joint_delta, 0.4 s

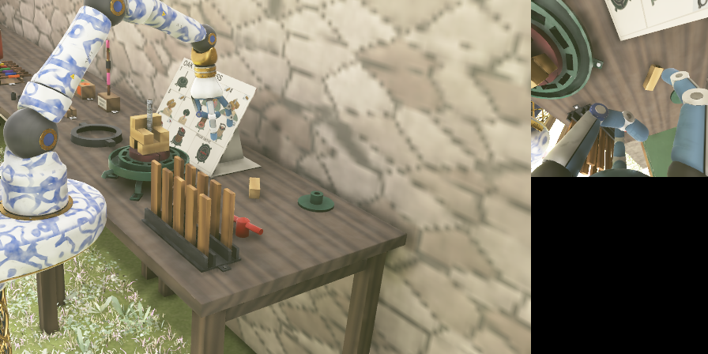R joints -23 35 -11 80 0 63 67, 590 115 180, 7 -10 -99, 59 -80 12, 99, tips 0 27 99, 63 36 146, -63 37 147. Torso joints 537. Base. Camera -350 -1331 764, 58 72 -39, 80 -60 8

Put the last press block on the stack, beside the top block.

R611615535413500444293501t500501503i500500500m500500500 B500500500
